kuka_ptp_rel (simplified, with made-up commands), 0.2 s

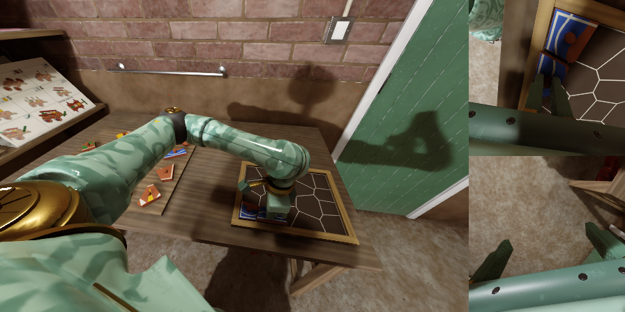R joints 103 79 -75 122 -128 130 -157, 402 -364 1000, 1 1 -100, 42 91 1, 110. L joints 91 33 -89 118 115 -109 59, 423 105 857, -1 -1 -100, 86 51 -1, 12. Torso joints 246. Base. Head 37 42. Camera 173 50 1287, 59 45 -67, 60 -80 0

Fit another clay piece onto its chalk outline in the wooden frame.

L: PTP_REL {A1 -0.07, A2 0.06, A3 0.07, A4 -0.22, A5 -0.04, A6 0.00, A7 -0.29}
L: GRIP(0.3)
